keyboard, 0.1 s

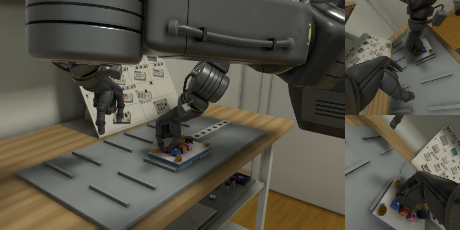R -2 313 729, 0 100 0, -78 0 62, 2, tips 12 33 102, 14 57 107, 5 38 53, -9 36 48, -18 35 44. L -124 221 637, 0 100 0, -32 0 -95, 41, tips 12 -3 104, 12 -76 105, 6 -36 62, -8 -33 56, -18 -33 50. Base. Camera 361, 1 30 95, 100 -3 0

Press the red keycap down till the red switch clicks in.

R> r5 L> a1 x1
